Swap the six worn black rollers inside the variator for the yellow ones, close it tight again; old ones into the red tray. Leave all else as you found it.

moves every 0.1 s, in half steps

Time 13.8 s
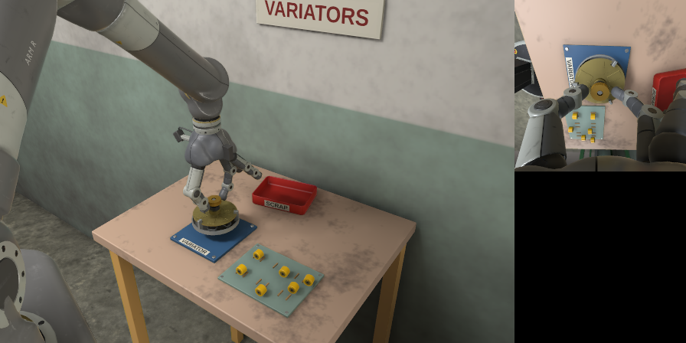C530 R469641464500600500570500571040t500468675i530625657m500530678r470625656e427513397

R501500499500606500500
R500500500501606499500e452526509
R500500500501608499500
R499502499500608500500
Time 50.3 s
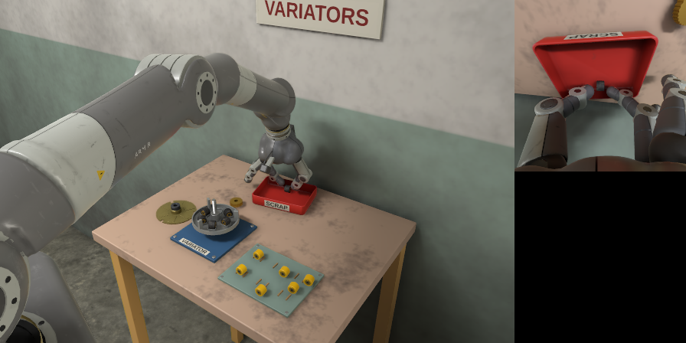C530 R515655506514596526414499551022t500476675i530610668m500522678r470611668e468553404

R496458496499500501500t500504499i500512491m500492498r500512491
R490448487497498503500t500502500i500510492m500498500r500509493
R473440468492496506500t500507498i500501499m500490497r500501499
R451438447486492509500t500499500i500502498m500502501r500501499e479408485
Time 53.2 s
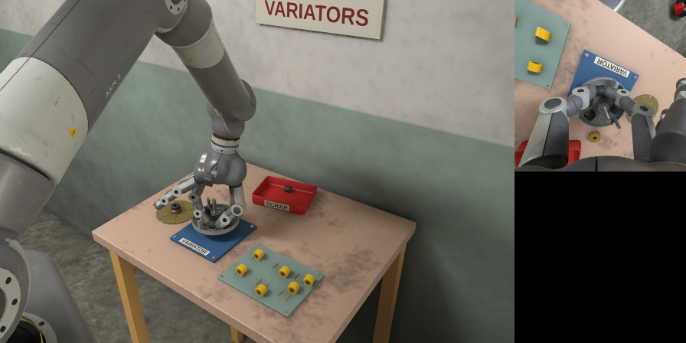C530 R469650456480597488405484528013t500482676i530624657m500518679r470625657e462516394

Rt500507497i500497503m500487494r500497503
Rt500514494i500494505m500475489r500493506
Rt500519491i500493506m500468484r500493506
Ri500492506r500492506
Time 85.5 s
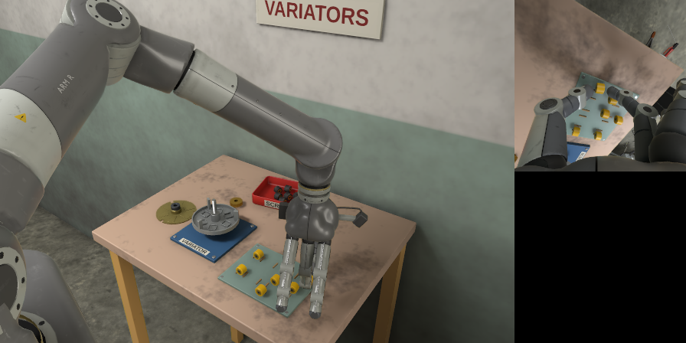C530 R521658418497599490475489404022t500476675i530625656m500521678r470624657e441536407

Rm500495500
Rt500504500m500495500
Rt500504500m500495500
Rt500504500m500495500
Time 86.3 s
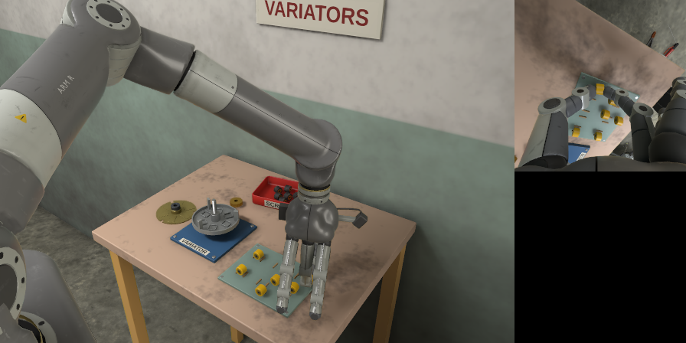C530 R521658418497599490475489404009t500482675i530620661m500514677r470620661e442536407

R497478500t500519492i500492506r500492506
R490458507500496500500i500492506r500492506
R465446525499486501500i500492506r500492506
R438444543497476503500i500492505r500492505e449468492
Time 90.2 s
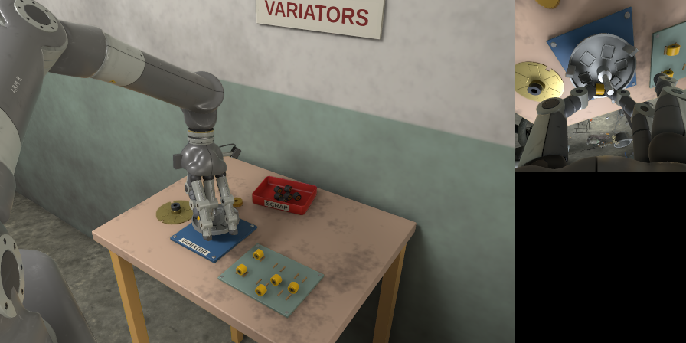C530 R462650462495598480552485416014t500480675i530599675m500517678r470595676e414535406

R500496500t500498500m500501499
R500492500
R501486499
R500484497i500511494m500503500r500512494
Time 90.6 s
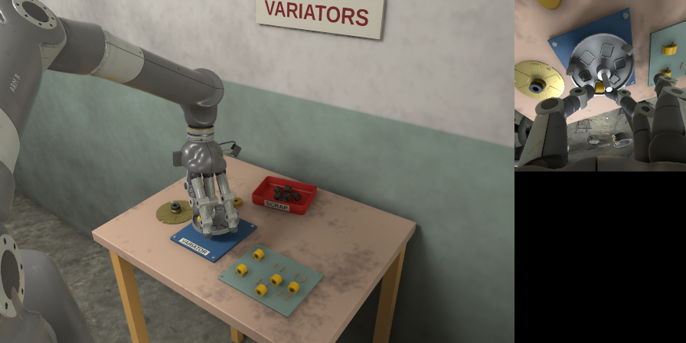C530 R462648462495598480553485416017t500478675i530599675m500518677r470595676e414534405

R500480500t500498501i500518488m500505501r500520489
R500474500t500497501i500517488r500520488
R501462499499502501500i500509493r500516489
R503446494500506500500i500507494r500512491
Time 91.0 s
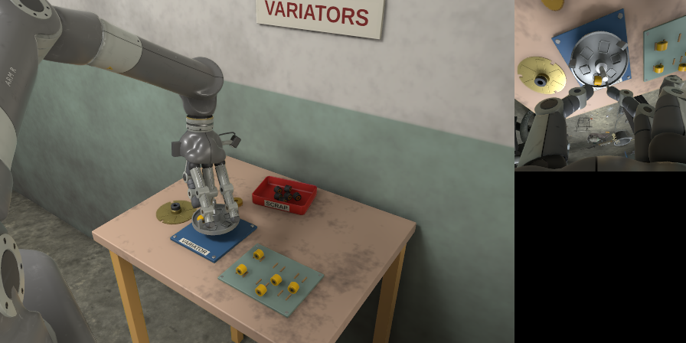C530 R462641461494598479552485416023t500476676i530613667m500522678r470617663e414530404

R518446476501526496500
R539460443501560490500r500505496
R557492418503588486500r500502498
R562530410503600486500e473512499
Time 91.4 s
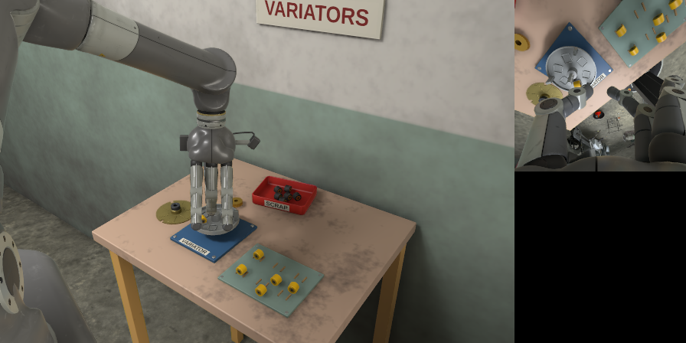C530 R471636448493599485502485401024t500475676i530613667m500522678r470624658e411522400

R564554408501602487500
R562558410501600487500r500503498
R557548418501588490500
R541536437500566494500r500502498
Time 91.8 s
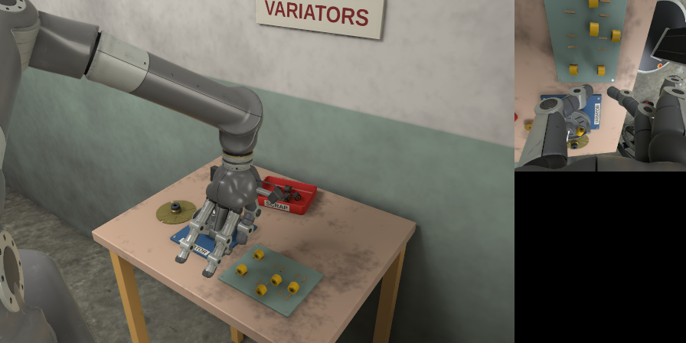C530 R484647430492599492436489424024t500475676i530613667m500522678r470624657e408530403

R525522463500540497500
R511510486500516497500
hold
hold
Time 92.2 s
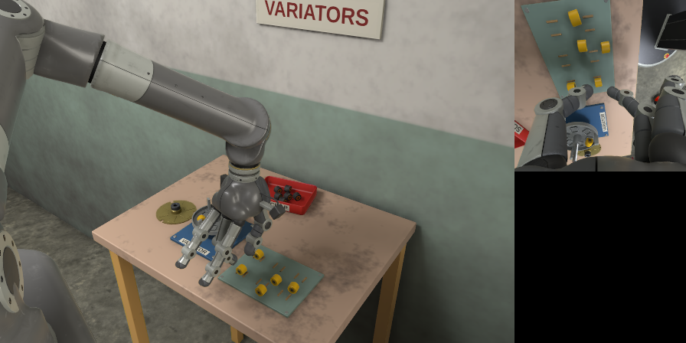C530 R486649426493599493427490433024t500475676i530613667m500522678r470625657e409533404

hold
R500516500
R500528497499498501500
R501530499
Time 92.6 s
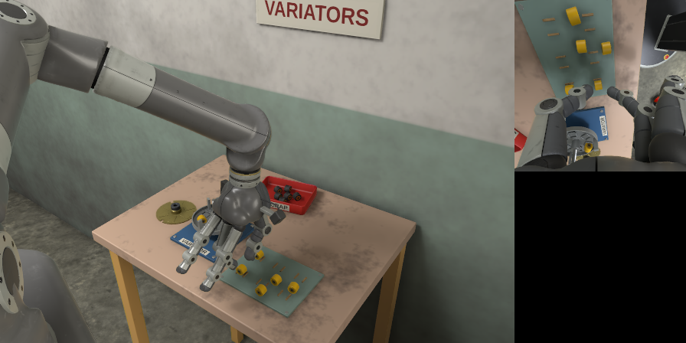C530 R486653426492599492427489432024t500475676i530613667m500522678r470625657e410535405

R500524500
R499520499
R500518500
hold
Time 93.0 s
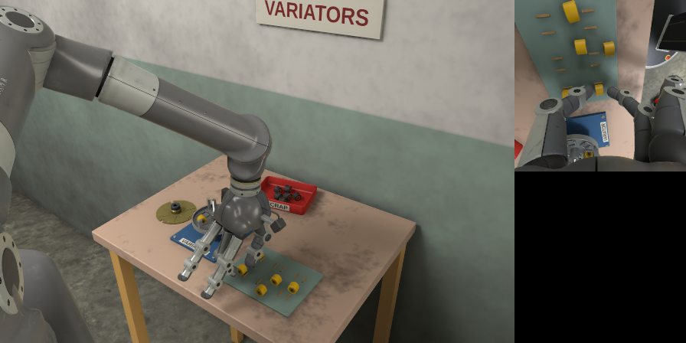C530 R486658426492599492427489432024t500475676i530613667m500522678r470625657e411538406

hold
R499500499t500504500i500512490m500497500
Rt500505500m500496500
R500502500i500510491
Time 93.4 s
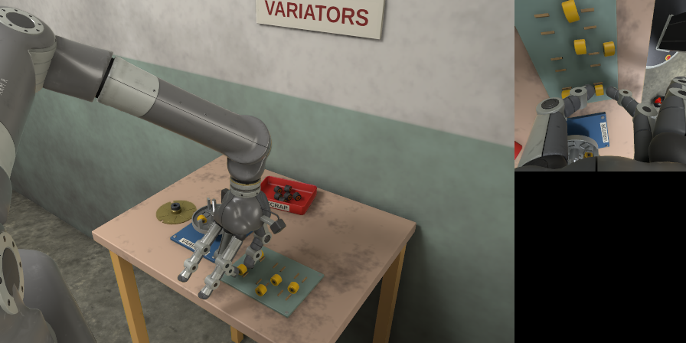C530 R486658426492599492427489432018t500478676i530621660m500520678r470625657e411539406

Rt500505500m500496500
Rt500505500i500503497m500496500
Rt500505500m500496500
Rt500503499m500496499
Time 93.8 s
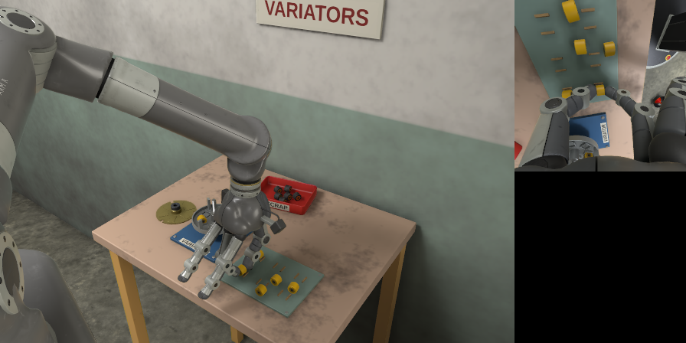C530 R486658426492599492427489432012t500482676i530621661m500518678r470625657e411539406

Rt500510495i500501499m500484493r500495504
Rt500517492i500497502m500473487r500493506
Rt500519491i500493505m500470485r500493506
Rt500519491i500493505r500492506
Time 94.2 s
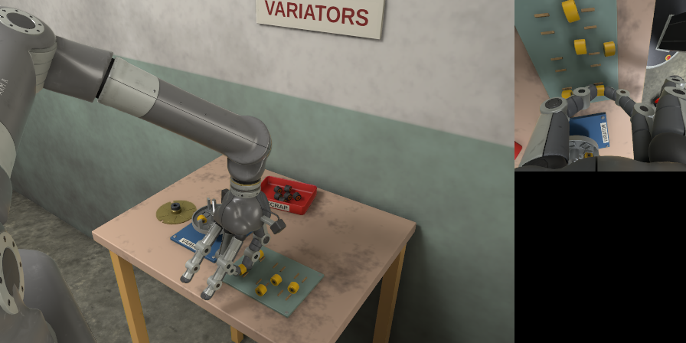C530 R486658426492599492427489432009t500483675i530612667m500516677r470618663e411539406

Ri500496503r500492506
Ri500499501r500492506
Rr500492505
Ri500501499r500492505
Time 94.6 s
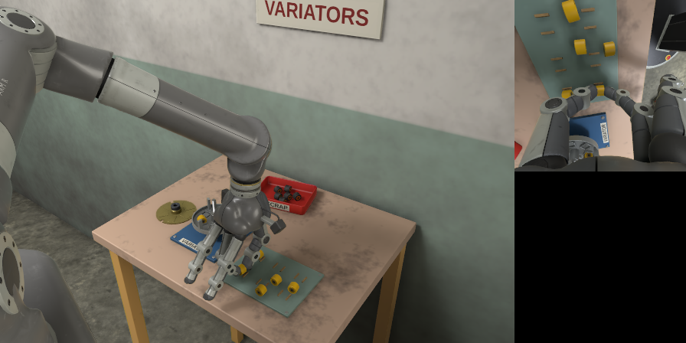C530 R486658426492599492427489432009t500484675i530608670m500516677r470608669e411539406

Rr500492505
Rr500492505
R500496500i500497502
R499480501500498500500i500495503
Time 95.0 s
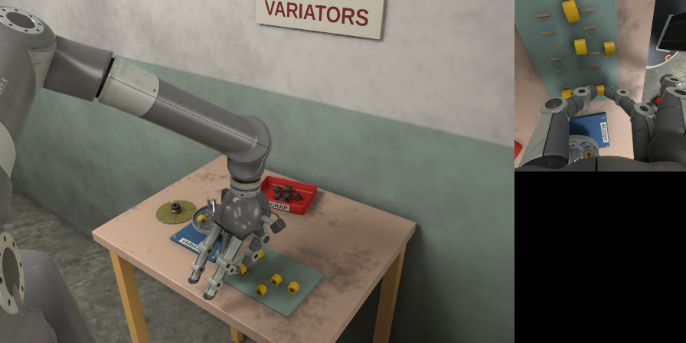C530 R486657426492599492428489432009t500484675i530607671m500516677r470600675e411539406

R497460509501492499500e487478490
R492442534501474496500i500498501e476470485
R485432561501456493500i500498501
R479436582498440490500
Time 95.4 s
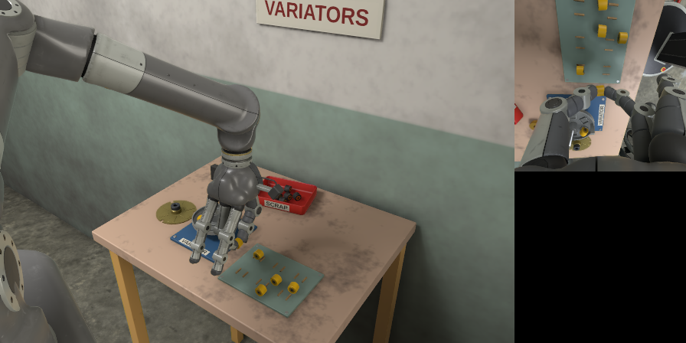C530 R484644436498600492446492416009t500484675i530603673m500516677r470599675e407532403

R478444595497432489500
R476448599496430487500
R475454598493428487500i500498501
R476480597491430489500
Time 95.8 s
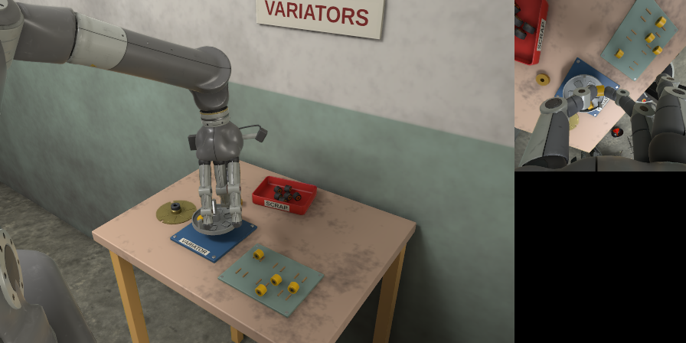C530 R479633458512599490498490401009t500484675i530602674m500516677r470599675e404529401

R480512589490436490500
R487546557494458494500
R493564524499482499500
R500556503
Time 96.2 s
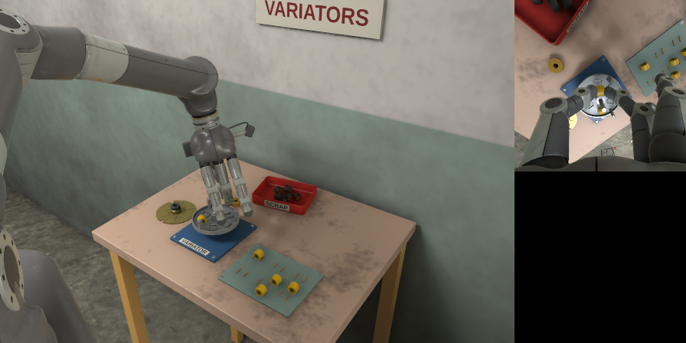C530 R476643468519598489524484404009t500484675i530601674m500516677r470599675e406538404

R501536499
R500518497
hold
hold
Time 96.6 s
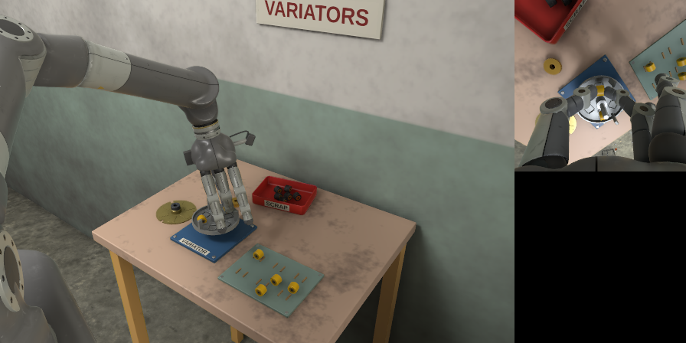C530 R476647468519598489523485404009t500484675i530601674m500516677r470599675e406541405

hold
R501504501
R501508501
R500510500
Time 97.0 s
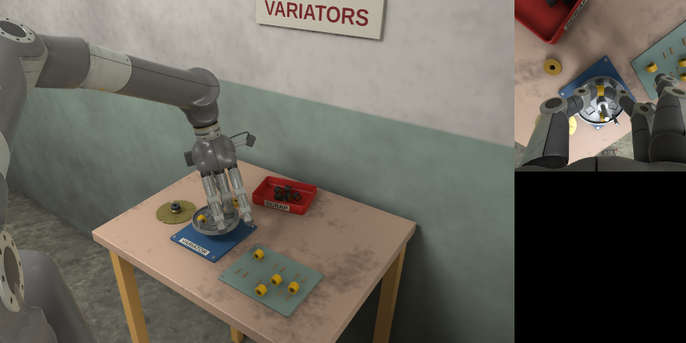C530 R477648468519598490523485404009t500484675i530601674m500516677r470599675e406541405

R499510499
R499510499
R501508499
R500508500
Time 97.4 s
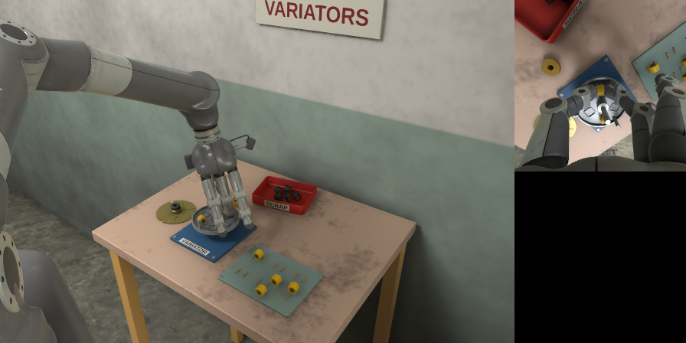C530 R477650468518598490523485404009t500484675i530601674m500516677r470599675e406542406

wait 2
Rt500514494i500499500m500477490
Rt500505498m500492497
R500500500t500499500i500501500m500501500
Rt500498500i500501500m500502500
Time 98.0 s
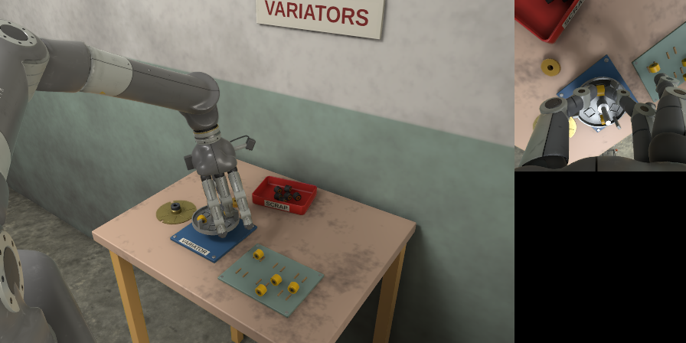C530 R477650468519598490523485404011t500483675i530600674m500517677r470599675e406542406

Rt500498500
hold
hold
Rt500499500
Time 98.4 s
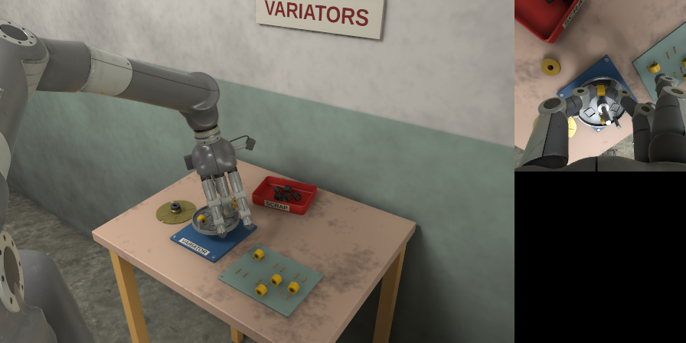C530 R476650468518598490523486404014t500482675i530601674m500519677r470599675e406542406

R500498500t500497500m500501500e493506499
R500494500t500496500
R500490500t500498500m500502499
R503484500m500501500
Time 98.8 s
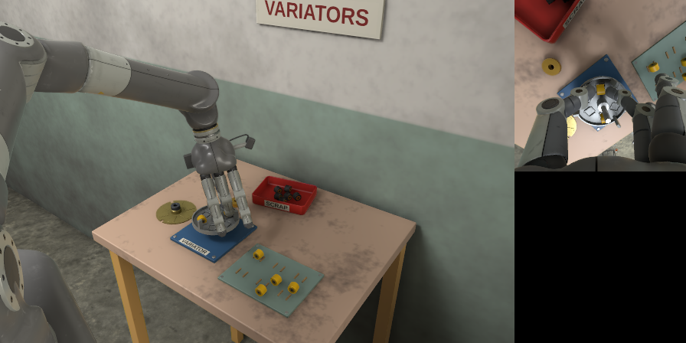C530 R476649468519598490523485404017t500479675i530601674m500520677r470599675e405543406

R501480499t500498500i500504497m500502500r500505497
R500476500t500497501i500512492m500502501r500514491
R503472497500498500500t500496501i500518488m500502501r500515491
R511466483499484501500i500516489m500502501r500515490
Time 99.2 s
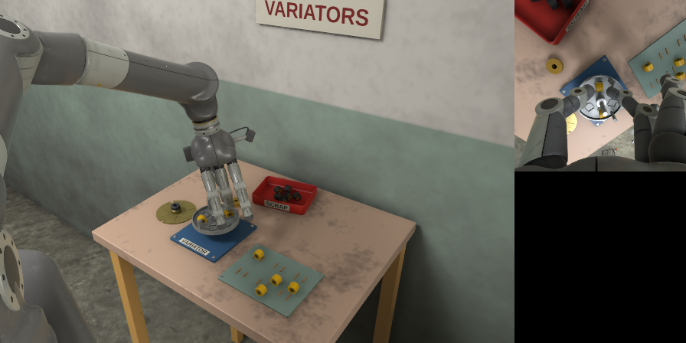C530 R477644468519598490524486404021t500477675i530611668m500521678r470610669e405539405

R522462466496466504500i500512490r500513490
R537478441494444509500i500507494r500508493
R551500421493426510500i500505495r500507494
R557514413493416510500i500503497
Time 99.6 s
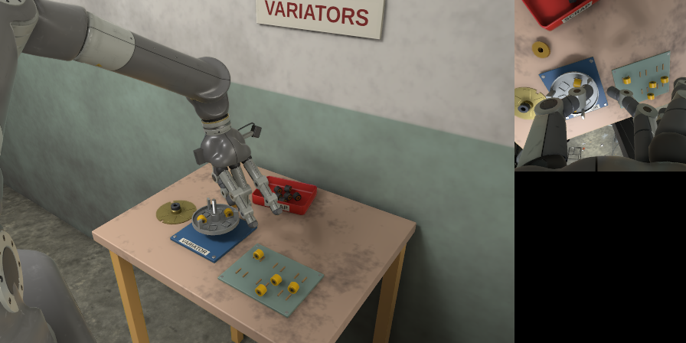C530 R484640456517598494561485422024t500475676i530623658m500522678r470622659e410524401

R557516413493414510500
R557516413493414507500
R558518411494414506500
R555520411494414506500i500501500
